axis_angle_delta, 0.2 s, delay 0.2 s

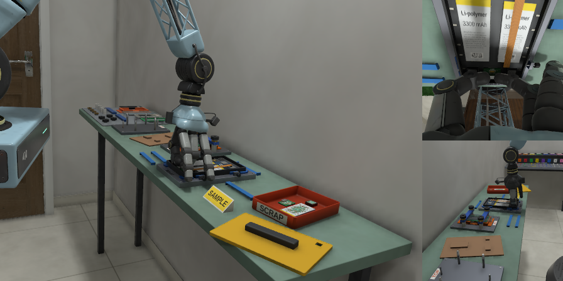R 518 229 30, -9 -8 -99, 27 -96 5, 7, tips 0 -17 158, 30 114 166, 0 13 160, -30 105 170. Camera 334 -782 360, 25 94 -23, 97 -23 8

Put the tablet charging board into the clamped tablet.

position: 0.0 -0.1 -0.7; gripper: 0.0; thumb: 0.0 0.2 -0.1; index: 0.0 0.0 0.0; middle: 0.0 -0.4 -0.2; ring: 0.0 0.1 0.0
